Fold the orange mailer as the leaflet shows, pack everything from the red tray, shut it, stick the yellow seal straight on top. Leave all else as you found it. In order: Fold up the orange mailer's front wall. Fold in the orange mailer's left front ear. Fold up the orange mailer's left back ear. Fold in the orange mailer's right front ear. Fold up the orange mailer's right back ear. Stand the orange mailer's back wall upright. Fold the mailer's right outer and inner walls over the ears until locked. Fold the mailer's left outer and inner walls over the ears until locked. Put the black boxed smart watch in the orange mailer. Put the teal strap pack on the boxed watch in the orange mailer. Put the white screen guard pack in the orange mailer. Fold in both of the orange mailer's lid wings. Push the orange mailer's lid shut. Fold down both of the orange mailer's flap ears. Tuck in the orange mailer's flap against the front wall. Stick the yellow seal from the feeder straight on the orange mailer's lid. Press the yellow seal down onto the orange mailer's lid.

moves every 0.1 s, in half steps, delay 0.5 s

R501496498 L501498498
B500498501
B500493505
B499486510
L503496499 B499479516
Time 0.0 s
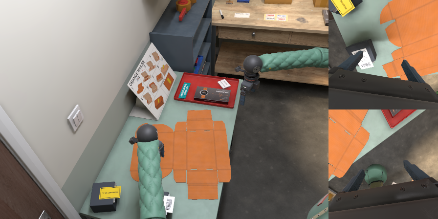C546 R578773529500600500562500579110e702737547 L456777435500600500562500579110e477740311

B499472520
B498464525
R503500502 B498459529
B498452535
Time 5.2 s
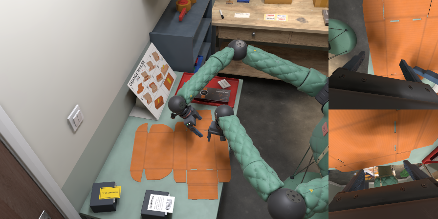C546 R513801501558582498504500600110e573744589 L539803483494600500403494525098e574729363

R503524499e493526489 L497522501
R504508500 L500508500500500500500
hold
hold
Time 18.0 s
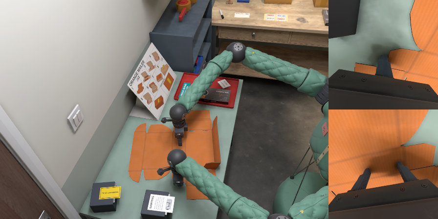C546 R486825506500600500505500600075e575745595 L483825435500600496505504600000e573755349

L502474508509500501500
L502464513513500501500
L504452521516500500500e498498503
L503452523514500499500
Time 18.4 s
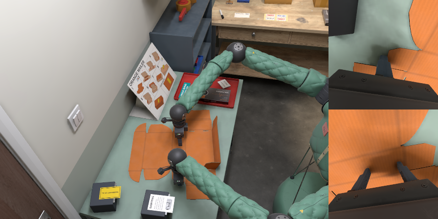C546 R486825506500600500505500600075e575745595 L483825436500600497504503600000e573755349

L502476508507500500500
L501512487496500500500
L500538477490500501500
L501546482487500502500
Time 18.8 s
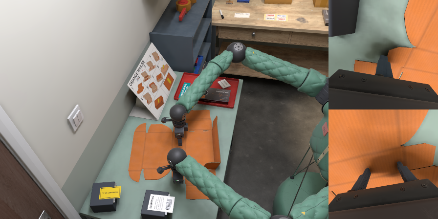C546 R486825506500600500505500600075e575745595 L483819437500600504504496600000e574754347

L504534498
L503510514500500500500
L501486517514500499500
L502472513529500499500
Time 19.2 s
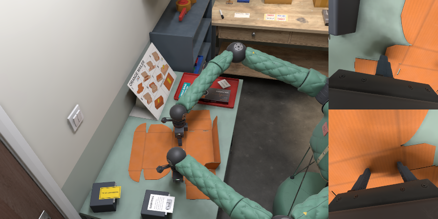C546 R486825506500600500505500600075e575745594 L483819436500600504505496600000e574754347

L503460518538500499500
L503452530538500499500e504526486
L504454551523500500500e488506516
L504462572507500500500
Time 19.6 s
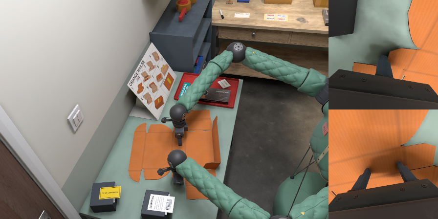C546 R486825506500600500505500600075e575745595 L483824437500600502504498600000e573756347

L505470585493500500500
L505480585486500501500
L506500583486500501500
L504522575488500500500e464496576
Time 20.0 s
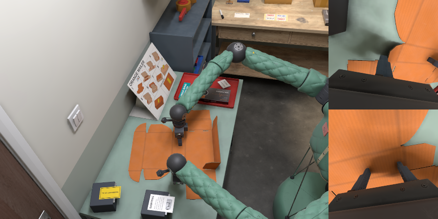C546 R486825506500600500505500600075e575746595 L483815443501596527504473596000e576759342

L505540559490500501500e468508565
L505544543490500501500
L503540523
L503522511
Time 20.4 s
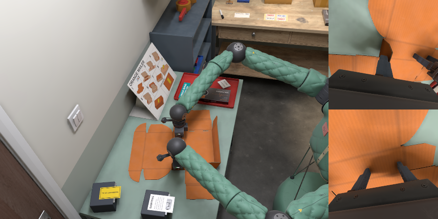C546 R486825506500600500505500600075e575745595 L484811458501598521504479598000e571755352

L501480503
L502436501
L502404501
R502504501 L503400499500500500523e501462517
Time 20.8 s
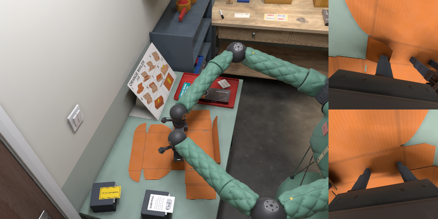C546 R486825506500600500505500600075e575745594 L484820469501599514504486599000e566755363

R503480502 L502436501495500501500
R508454507500500500476e501486494 L502480504490500501540
R532444528 L504506505488500500533
R560450552502500501460 L503506502488500500532
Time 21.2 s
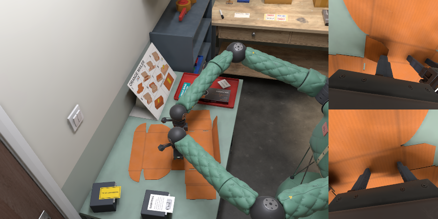C546 R486825506500600500505500600075e575745594 L484814470501599514504486599000e565754365

R576456568500500500460 L505510503488500500500
R578458572500500500460 L504518505490500501508
R577462569500500500475e553490571 L501528503492500502500
R577466562500500500487e554490565 L500532500495500501500
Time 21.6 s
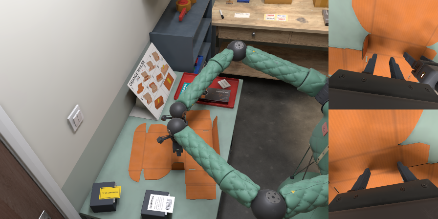C546 R487819508500600500505500600076e576743595 L484804471500600510504490599046e566746367

R586470556501500503500e558494567 L501532498
R591474547501500505500e559500565 L501530498
R594476537501500510500e561500562 L501528498500500500500
R601482534501500510500e564504561 L504532498
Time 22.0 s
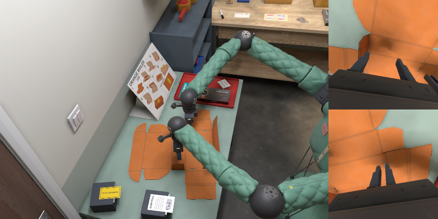C546 R504810523499600500505500600006e591737615 L485808471500600501504499600075e565745372

R601490523500500512500e559508554 L503530499
R598500507501500514500e551510544 L501532498
R587522482501500517500e528508524 L499530497
R568542459502500515500 L502524497
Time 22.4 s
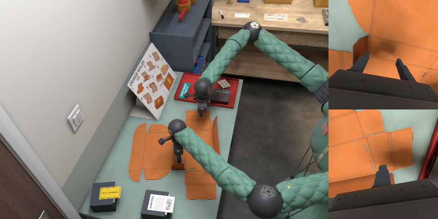C546 R520805533496600501505500600000e602735626 L484814471499600500504500600075e564747372

R532560442502500513500 L502518497
R506568439501500510500 L501518498
R500548458 L501512498
R500516484
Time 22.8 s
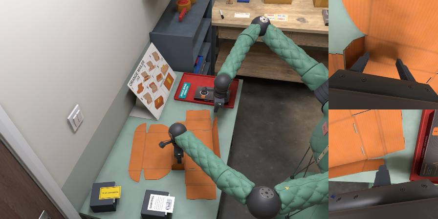C546 R540805537485599501505500600000e617735639 L484821472500600500504500600075e563751372

hold
hold
hold
hold
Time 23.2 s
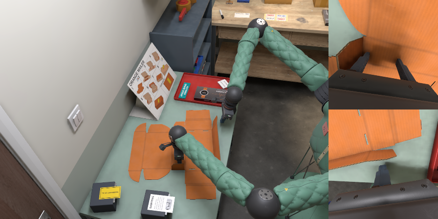C546 R546817525476597502505499600000e612736637 L484825471500600500504500600075e563753372

hold
R499498497
hold
hold
hold
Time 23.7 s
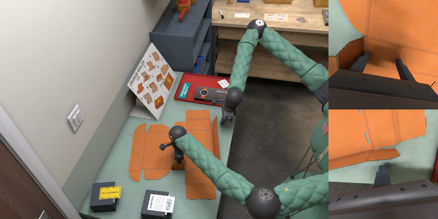C546 R546818525476597502505499600000e611737636 L484825471500600500504500600075e562753372

R474510524
R449522546e503524514
R444520543e499520509
R452504522e489512496
R449496504500500496500e471506478
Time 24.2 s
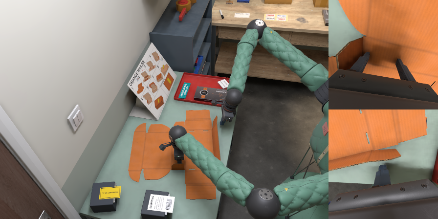C546 R546818525476597502505499600000e610737635 L484825471500600500504500600075e562753372

R443496494500500488500e458504465
R438496475500500481500e440502448
R441496455498500476500e425504430
R454494437498500476500e423502422
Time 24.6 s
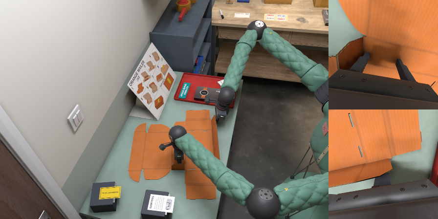C546 R536822532476597502505500600000e612740638 L484825471500600500504500600075e562753372

R472494430499500478500e429504423
R495496427499500486500e442502433
R513498427
R531500440
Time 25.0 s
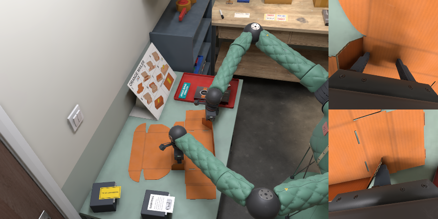C546 R523822528489599501505500600000e601740628 L484825471500600500504500600075e562753372

R540498452
R528498472
R511496490
R487492513
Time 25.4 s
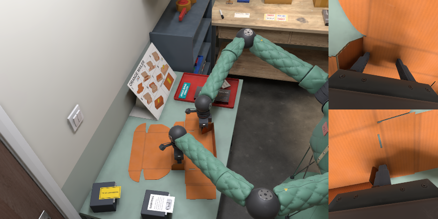C546 R519822516501600500505500600000e592739617 L484825471500600500504500600075e562753372

R471484534
R471466553e515500518
R485448563
R505434566
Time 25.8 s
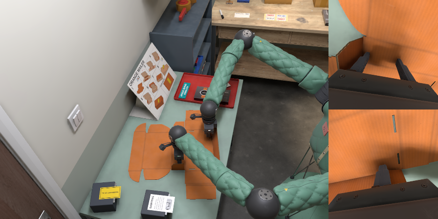C546 R525822507500600500505500600000e589738613 L484825471500600500504500600075e562753372

R519432558
R524436542
R515448525e518486513
R477476526e496498495
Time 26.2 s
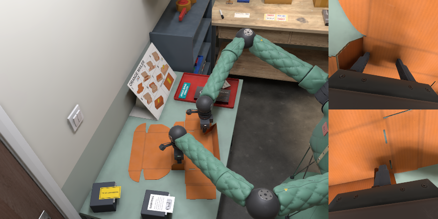C546 R520817515500600500505500600000e591738616 L484825471500600500504500600075e563753372

R438500533e476512481
R419520538e467526478
R416524539502500501500e464526474
R419534538503500502500
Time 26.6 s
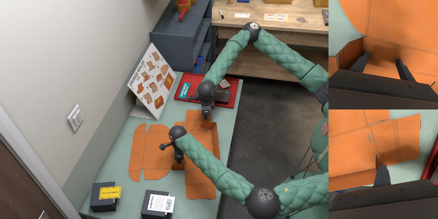C546 R523804526500600500505500600000e600735625 L484825471499600500504500600075e563753372

R426542535503500502500
R429550532504500500500
R434554533
R448546525503500502500e465530470
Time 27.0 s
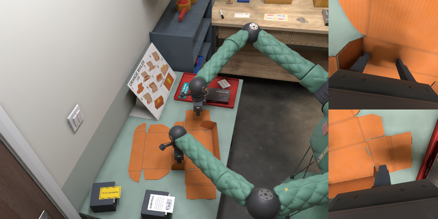C546 R508806535501600500505500600000e598736623 L484825471500600500504500600075e563753372

R465534516503500502500
R481524500
R494522490
R499516486
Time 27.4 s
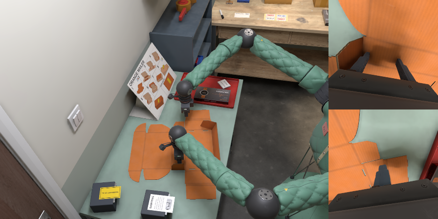C546 R495815542501600502505498600000e593741620 L484825471500600500504500600075e563753372

R502510489
R502504489
R501500487
R501496487
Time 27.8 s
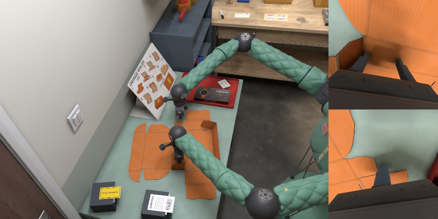C546 R488823544500600504505496600000e589745616 L484825471500600500504500600075e563753372

R502494489
R501490491497500501500
R501484491495500501500
R502472489490500501500
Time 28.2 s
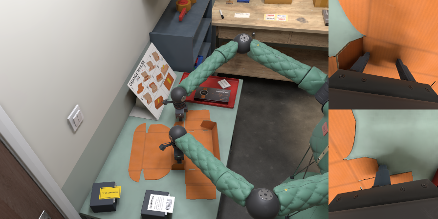C546 R488825542500600504505496600000e587746615 L484825471500600500504500600075e563753372

R503464488486500501500
R502454480483500501500
R503454476486500501500e496500495
R502478492
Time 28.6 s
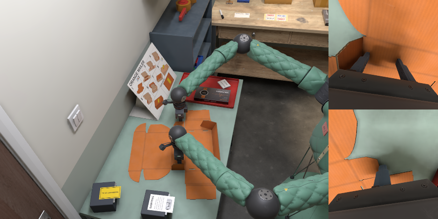C546 R488824542500600504505496600000e587746615 L484825471500600500504500600074e563753372

R502512513503500499500
R502540524510500499500
R502548520512500500500
R503534502509500501500
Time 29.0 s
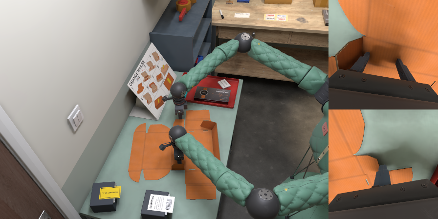C546 R487816539500600494505506600000e589745617 L484825471500600500504500600074e563753372

R501508487502500501500
R500484484486500501500
R501472487471500501500
R502460480462500501500e512532526
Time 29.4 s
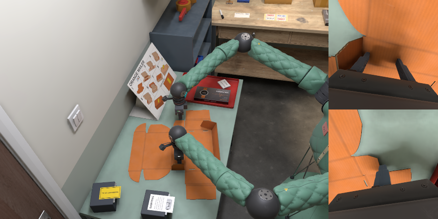C546 R488821542500600498505502600000e589746618 L484825471500600500504500600074e563753372

R501454468464500502500e505526515
R498454448476500502500e488508488
R499462427493500500500e470496461
R498470413507500500500e455484436
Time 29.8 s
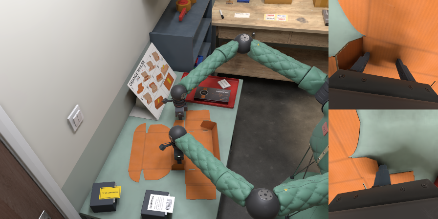C546 R488822541500600493505507600000e589748618 L484825471500600500504500600074e562753372

R497480415514500499500e452478425
R498500417514500499500
R499522427512500500500
R500540442511500502500
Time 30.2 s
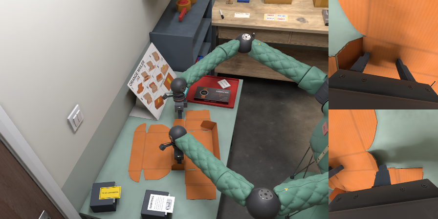C546 R487813531499596473505527596000e590750620 L484825471499600500504500600074e563753372

R500546458509500501500
R501540475
R502522489
R502478497e491494483
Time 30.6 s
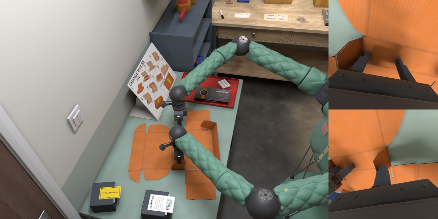C546 R486814514500598482505518598000e582746607 L484825471500600500504500600074e563753372

R502436497
R502408497
R503412499
R500436500
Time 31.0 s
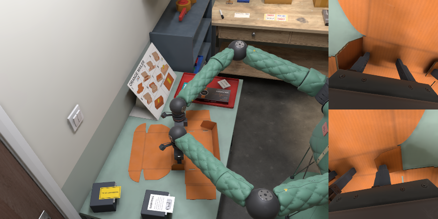C546 R486822508499599486505514599000e578748602 L484825471500600500504500600074e563753372

R502470501
R503490499
hold
hold
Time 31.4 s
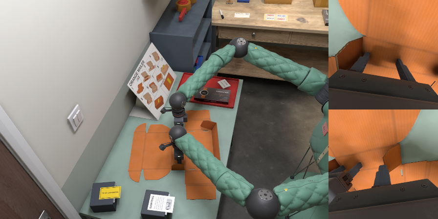C546 R486806508499599486505514599000e580741601 L484825471499600500504500600074e563753372

R501496498
hold
hold
R493498519506498478534 L514482497501500503476
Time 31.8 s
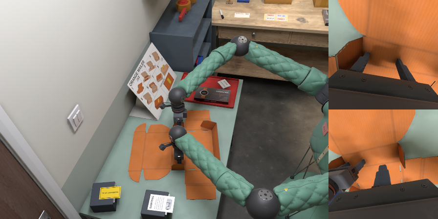C546 R486803508499599486505514599000e580740601 L484825471500600500504500600074e563753372

R484500539509496454500 L527458493501500505500
R479498548510496443500e442536405 L546454485500500512500
R481496547510496443500 L565470481500500516507e526474453
R484490542509496450500 L565484469500500516500
R486496536508496456500e451546391 L549490464502500513500
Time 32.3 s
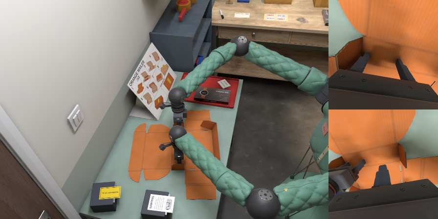C546 R486803508501599486505514599000e579740599 L485824471499600500504500600075e563753371

R489498531507498465500e461518390 L537496457501500514512
R501508517505498480500e476510427 L534498446501500522500
R516516507e489512472 L539500442501500533500
R531532502503500499500e495524504 L550502462501500549500
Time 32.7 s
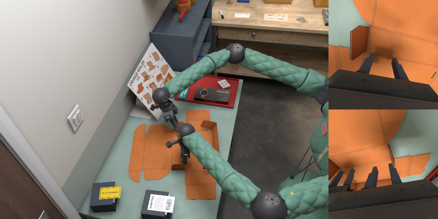C546 R481803517535593493506506600034e572744587 L493818469492600500504500600050e567747364

R534540502502500501484e497528512 L554504488502500555500
R531544502e496530511 L534502502501500533500
R524538503500500500466e493526503 L511504502501500510500
R513520501 L499506502
